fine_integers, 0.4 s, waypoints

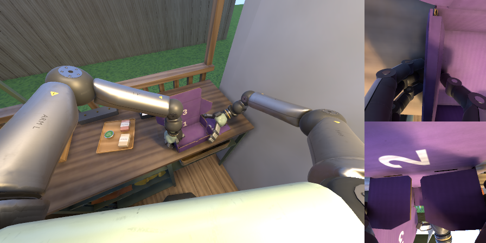R 522 -188 43, -15 85 -50, -98 -18 -1, 126, tips 0 -94 132, 23 91 135, 0 92 134, -23 92 134. L 461 -3 24, 14 4 -99, 29 -96 0, 32, tips 0 33 145, 23 -10 147, 0 -17 146, -23 -8 148. Base. Head -7 53. Camera 129 -11 660, 59 -7 -80, -12 -99 0
52173,-18837,4330,-17539,14526,9965,12610,0,-9401,13234,2303,9115,13481,0,9226,13434,-2303,9233,13431,46056,-296,2425,-30853,-4503,-2218,3213,0,3283,14544,2303,-950,14709,0,-1699,14618,-2303,-817,14780,0,0,0,-1252,9250

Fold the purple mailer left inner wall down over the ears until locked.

52196,-18748,4370,-17476,14589,10040,12610,0,-9153,13406,2303,9217,13400,0,9194,13385,-2303,9280,13414,46074,-461,2271,-30824,-4489,-2260,1574,0,1761,14134,2303,-62,14413,0,-999,14418,-2303,896,13978,3,24,2,-1273,9273
